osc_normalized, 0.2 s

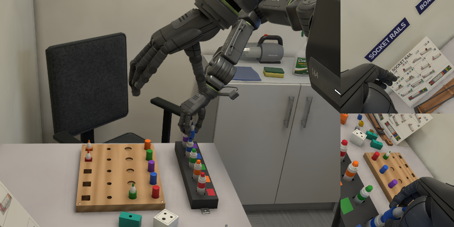R 364 -269 121, 0 0 -100, 91 40 0, 16, tips 13 25 104, 20 53 105, 5 54 105, -8 34 52, -18 34 47. L 529 265 486, 0 0 -100, -100 0 0, 81, tips 13 10 103, 18 -89 104, 3 -90 105, -11 -90 102, -24 -88 86. Base. Camera 621 836 720, -15 -89 -43, -99 13 7

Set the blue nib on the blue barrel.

[-0.003, 0.002, -0.040, 0.010, -0.017, 0.000, 0.97, 0.000, 0.000, 0.000, 0.000, 0.000, 0.000, 0.000, 0.000, 0.000, 0.000, 0.000, 0.000, 0.000, 0.000, 0.000, -0.002, 0.001, 0.001, 0.000, 0.000, 0.000, -1.00, 0.000, 0.000, 0.000, 0.000, 0.000, 0.000, 0.000, 0.000, 0.000, 0.000, 0.000, 0.000, 0.000, 0.000, 0.000, 0.000, 0.000, 0.000]
